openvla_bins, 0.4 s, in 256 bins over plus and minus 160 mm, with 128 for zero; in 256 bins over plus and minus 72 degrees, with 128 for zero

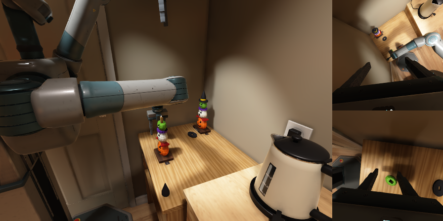R -60 146 1025, -3 87 50, 95 -13 28, 69. L -8 -472 795, 10 92 37, -9 38 -92, 128. Base. Camera 577, -3 -92 -38

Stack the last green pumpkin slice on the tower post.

147 143 116 119 160 140 138 128 128 128 128 128 128 255 128 128 128
